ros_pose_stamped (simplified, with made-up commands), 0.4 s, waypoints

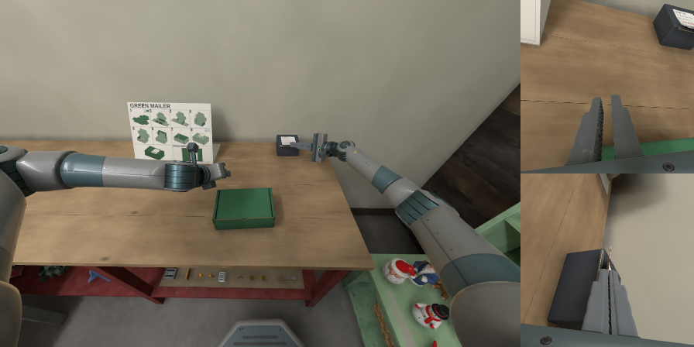R 890 -173 95, 62 73 -29, 42 0 91, 0. L 644 135 118, 71 -26 -66, 1 -93 38, 12. Base. Head 0 43. Camera 139 -1 598, 73 0 -69, -1 -100 0
right_pose: {position: {x: 0.8905, y: -0.1735, z: 0.0948}, orientation: {x: 0.395, y: 0.697, z: 0.588, w: 0.108}}
right_gripper: {position: 0.0000}
left_pose: {position: {x: 0.6438, y: 0.1349, z: 0.1184}, orientation: {x: 0.906, y: 0.079, z: 0.376, w: 0.175}}
left_gripper: {position: 0.0120}
base: {forward: 0.0000, left: 0.0000, turn_left: 0.000}
head: {pan: -0.006, tilt: 0.751}

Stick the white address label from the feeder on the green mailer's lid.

right_pose: {position: {x: 0.9085, y: -0.1735, z: 0.2294}, orientation: {x: 0.395, y: 0.696, z: 0.589, w: 0.108}}
left_pose: {position: {x: 0.6438, y: 0.1349, z: 0.1184}, orientation: {x: 0.906, y: 0.079, z: 0.377, w: 0.175}}
